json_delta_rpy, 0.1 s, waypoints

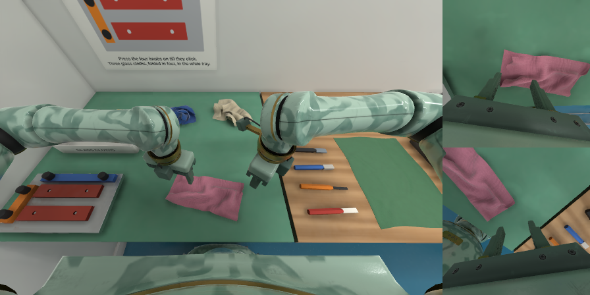R 334 -103 922, 0 1 -100, 82 -57 -1, 50. L 348 125 881, -3 0 -100, -26 -97 0, 62. Base. Head 0 55. Camera 167 0 1292, 57 0 -82, 0 -100 0

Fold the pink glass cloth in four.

{"right": {"position": {"x": -0.1, "y": 0.0, "z": -0.5}, "rotation": {"roll": -0.1, "pitch": 0.0, "yaw": 0.2}}, "left": {"position": {"x": -26.0, "y": -4.0, "z": -29.9}, "rotation": {"roll": 4.9, "pitch": 18.9, "yaw": 6.9}}, "base": {"forward": 0.0, "left": 0.2, "turn_left": 0.0}, "head": {"pan": -0.1, "tilt": 0.1}}
